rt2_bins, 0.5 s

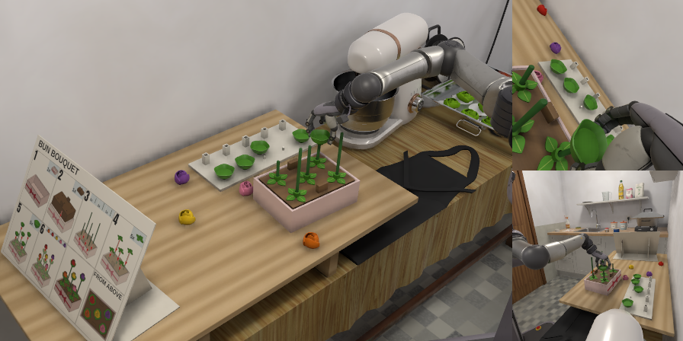R 458 -376 275, 4 0 -100, 64 -77 3, 41, tips 13 10 104, 20 64 105, 5 63 105, -9 36 47. Base. Camera 870 934 1167, -15 -79 -59, -99 17 2

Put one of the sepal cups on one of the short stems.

0 128 127 122 128 128 128 171 128 128 128 128 128 128 128 128 128 128 128 128 128 128 128
